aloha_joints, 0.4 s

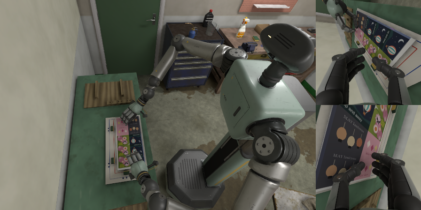R joints 78 49 -118 99 -4 -15 85, 626 -137 891, 57 48 -66, 51 43 75, 16, tips 0 -17 145, 23 17 147, 0 16 146, -23 16 147. L joints 22 44 -28 98 -53 0 40, 570 126 944, 36 -77 -53, -24 47 -85, 17, tips 0 18 145, 23 -16 146, 0 -16 146, -23 -16 146. Torso joints 813. Base. Camera 534 471 1848, -10 -61 -78, -99 3 10
[0.382, 0.773, -0.496, 1.715, -0.930, 0.003, 0.700, 0.13, 0.000, 0.018, 0.145, 0.023, -0.016, 0.146, 0.000, -0.016, 0.146, -0.023, -0.016, 0.146, 1.363, 0.848, -2.059, 1.732, -0.076, -0.261, 1.486, 0.12, 0.000, -0.017, 0.145, 0.023, 0.017, 0.147, 0.000, 0.016, 0.146, -0.023, 0.016, 0.147, 0.813, 0.000, 0.000, 0.000]

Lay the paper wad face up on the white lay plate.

[0.078, 0.597, -0.562, 2.106, -0.493, -0.659, 0.741, 0.13, 0.000, 0.019, 0.144, 0.023, -0.015, 0.146, 0.000, -0.017, 0.146, -0.023, -0.015, 0.146, 1.407, 0.889, -2.065, 1.750, -0.107, -0.227, 1.494, 0.15, 0.000, -0.019, 0.145, 0.023, 0.017, 0.147, 0.000, 0.016, 0.147, -0.023, 0.016, 0.147, 0.814, 0.000, 0.000, 0.000]
